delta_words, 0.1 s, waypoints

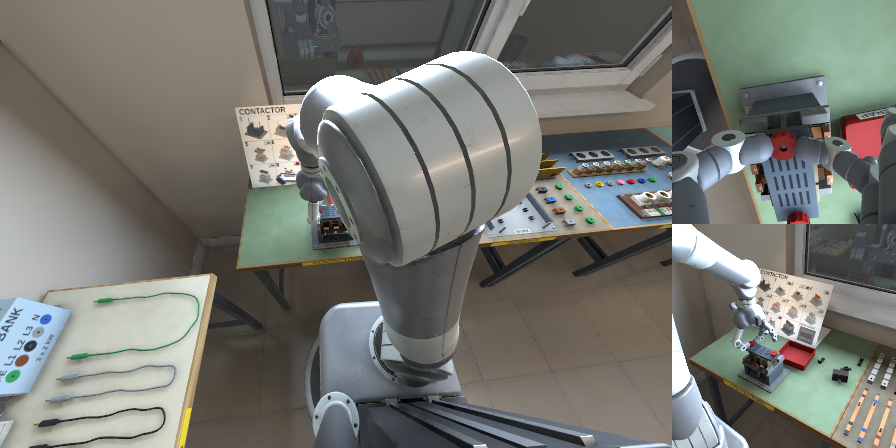R -58 572 437, 0 100 0, 10 0 99, 17, tips 0 -22 157, 30 103 174, 0 18 159, -30 94 176. Base. Head -3 56. Camera 702, 0 83 56, 100 0 0

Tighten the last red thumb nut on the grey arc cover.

R up 2 cw 2 close 14t500506497i500502499m500491496r500500500 B499500500 E501497
